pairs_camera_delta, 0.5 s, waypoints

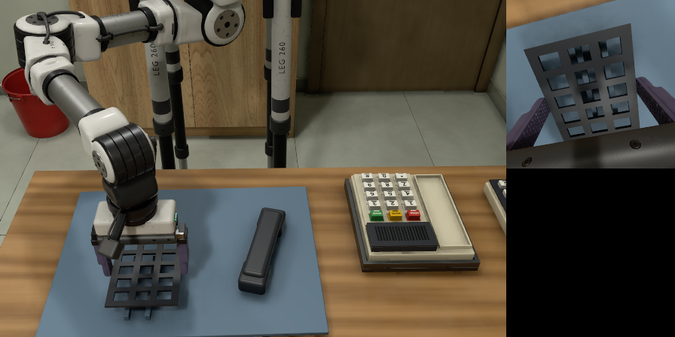R -167 152 857, 0 77 64, -100 2 -2, 108. Base. Camera 725, 0 -77 -64

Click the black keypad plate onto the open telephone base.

position x=+177 y=-71 z=+38 rotation rx=-0.1 ry=+0.5 rz=+0.1 grip=-8 | base forward=+0 left=+0 turn_left=+0.0
